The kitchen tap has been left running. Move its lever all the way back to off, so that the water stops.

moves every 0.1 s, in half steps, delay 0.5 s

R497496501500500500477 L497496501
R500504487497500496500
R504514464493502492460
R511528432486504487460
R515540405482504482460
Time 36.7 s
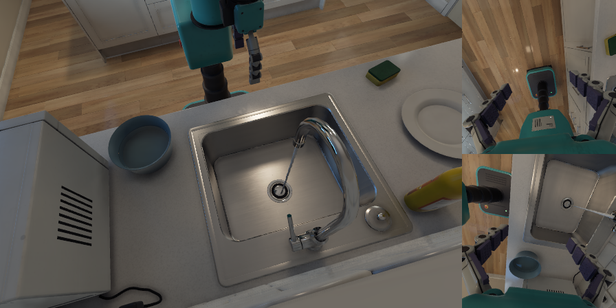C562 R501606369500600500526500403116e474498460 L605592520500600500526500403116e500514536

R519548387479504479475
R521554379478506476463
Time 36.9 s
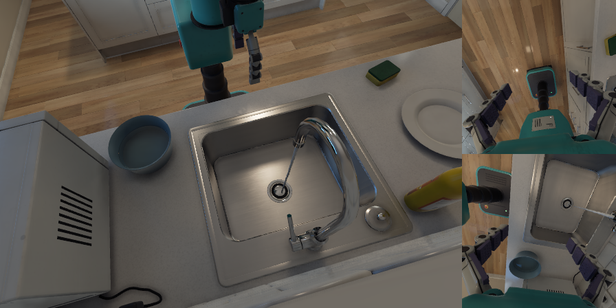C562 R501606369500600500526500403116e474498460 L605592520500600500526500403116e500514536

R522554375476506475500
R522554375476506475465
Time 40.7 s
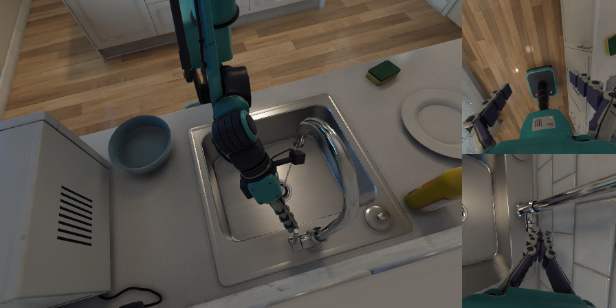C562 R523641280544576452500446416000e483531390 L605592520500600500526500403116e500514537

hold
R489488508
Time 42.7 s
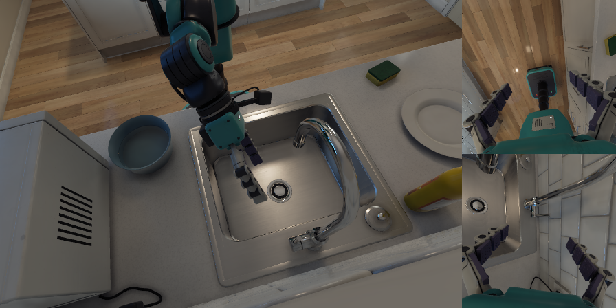C562 R506616298544575451500446416116e475510413 L605592520500600500526500403116e501514536

hold
hold
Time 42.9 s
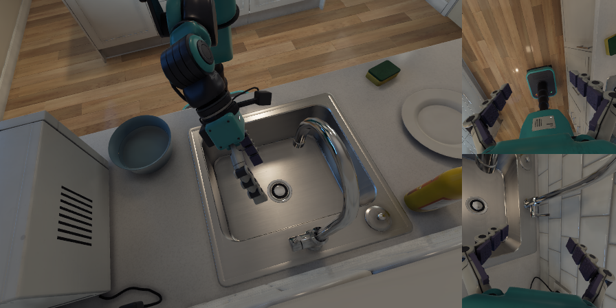C562 R506616298544575451500446416116e475510413 L605592520500600500526500403116e501514536

hold
hold
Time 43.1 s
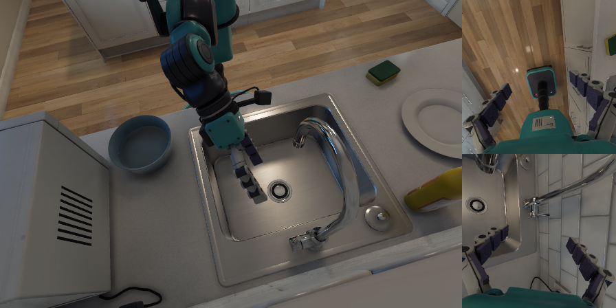C562 R506616298544575451500446416116e475510413 L605592520500600500526500403116e501514536

hold
hold
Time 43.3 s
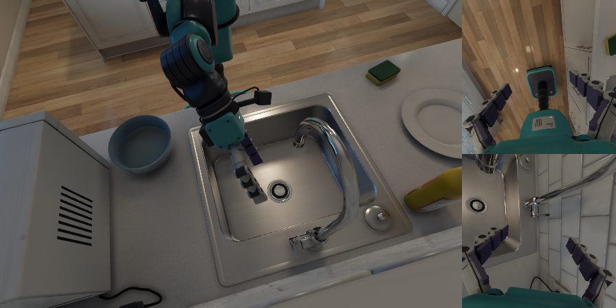C562 R506616298544575451500446416116e475510413 L605592520500600500526500403116e501514536

hold
hold
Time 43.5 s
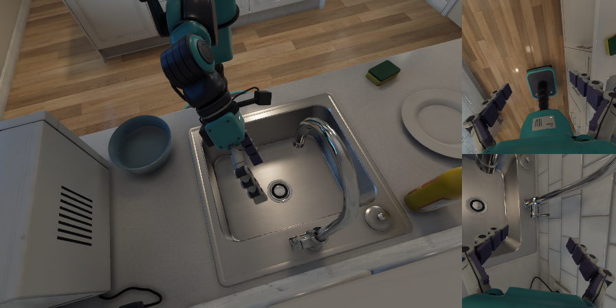C562 R506616298544575451500446416116e475510413 L605592520500600500526500403116e501514536

hold
hold
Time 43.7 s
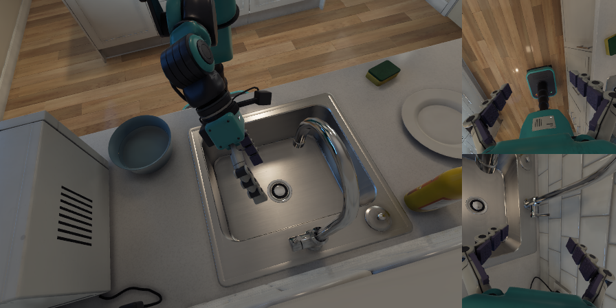C562 R506616298544575451500446416116e475510413 L605592520500600500526500403116e501514536

hold
hold
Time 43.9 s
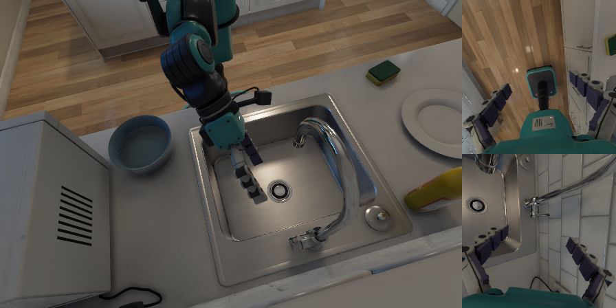C562 R506616298544575451500446416116e475510413 L605592520500600500526500403116e501514536

done
